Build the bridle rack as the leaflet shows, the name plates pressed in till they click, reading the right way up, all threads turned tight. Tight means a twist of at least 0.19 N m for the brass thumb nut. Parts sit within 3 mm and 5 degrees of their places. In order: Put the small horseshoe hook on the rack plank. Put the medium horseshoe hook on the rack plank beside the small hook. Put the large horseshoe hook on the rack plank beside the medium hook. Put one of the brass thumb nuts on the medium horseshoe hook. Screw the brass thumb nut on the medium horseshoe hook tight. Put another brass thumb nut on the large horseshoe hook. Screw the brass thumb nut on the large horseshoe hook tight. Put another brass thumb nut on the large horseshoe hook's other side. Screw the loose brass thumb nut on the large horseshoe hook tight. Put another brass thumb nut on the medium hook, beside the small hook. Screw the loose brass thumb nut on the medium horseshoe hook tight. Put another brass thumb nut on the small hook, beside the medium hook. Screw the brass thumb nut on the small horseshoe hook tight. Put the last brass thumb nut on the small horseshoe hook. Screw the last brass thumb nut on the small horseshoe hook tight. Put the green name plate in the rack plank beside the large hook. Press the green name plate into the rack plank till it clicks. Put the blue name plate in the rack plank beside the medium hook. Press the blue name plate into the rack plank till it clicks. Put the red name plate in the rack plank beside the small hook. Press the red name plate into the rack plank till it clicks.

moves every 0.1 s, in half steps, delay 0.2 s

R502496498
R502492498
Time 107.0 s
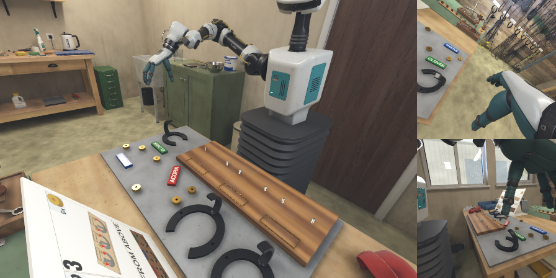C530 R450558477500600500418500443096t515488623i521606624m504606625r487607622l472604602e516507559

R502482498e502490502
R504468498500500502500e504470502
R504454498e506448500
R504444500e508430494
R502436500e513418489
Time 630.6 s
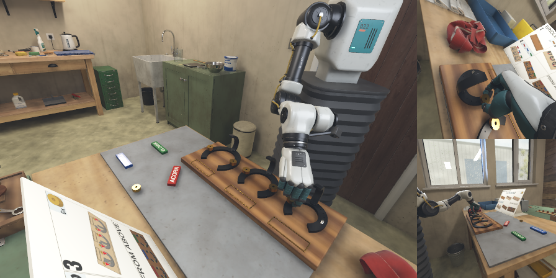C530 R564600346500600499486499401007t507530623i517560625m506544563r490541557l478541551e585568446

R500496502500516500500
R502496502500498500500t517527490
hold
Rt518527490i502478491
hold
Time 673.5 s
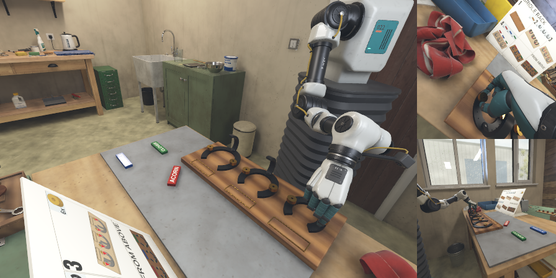C530 R577599331500600500437500422012t514528625i515565626m507544571r490542562l479541556e602565429

Rt484506500i514494500
Rt488509500i511492500
Rt496509500i504492499
Rt504510499i497491498
Rt509511499i494489497
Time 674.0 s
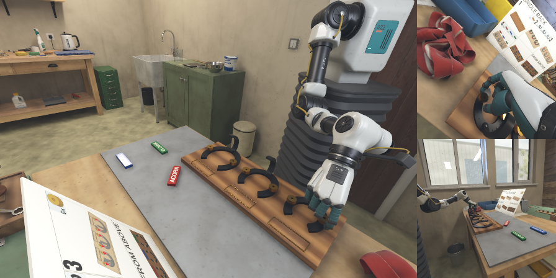C530 R577599331500600500437500422011t501528625i528563626m507544571r490542562l479541556e602565429

Rt509505500i494491498
Ri495492498
Rt509503499i495493497
Rt509504499i494493497
Rt510505498i493493496
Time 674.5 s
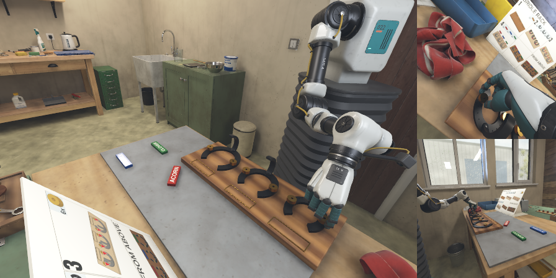C530 R577599330500600500437500422001t503536625i528559626m507544571r490542562l479541556e602565428

Rt510506498i493492497
Rt510507498i494492497
Rt509508497i495491497
Rt508509497
Rt503499500i498500500
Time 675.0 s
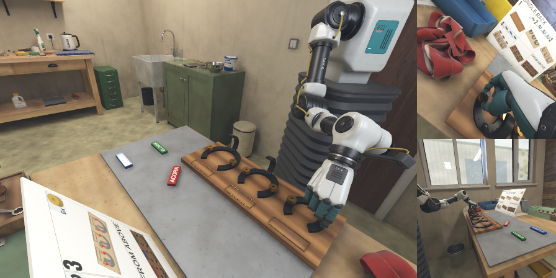C530 R577599331500600500437500422008t510531625i519563626m507544571r490542562l479541556e602565429

Rt502496500i499504500
Rt501495500i499505500
Rt497497500i502503500
Rt490500500i508500500
Rt485505500i514495500
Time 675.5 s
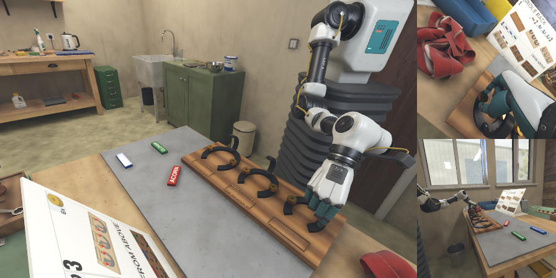C530 R577599331500600500437500422014t515526625i515566626m507544571r490542562l479541556e602565429

Rt486508500i514493500
Rt493508499i507492499
Rt501509499i499491498
Rt507510499i494490497
Rt508509499i494490497
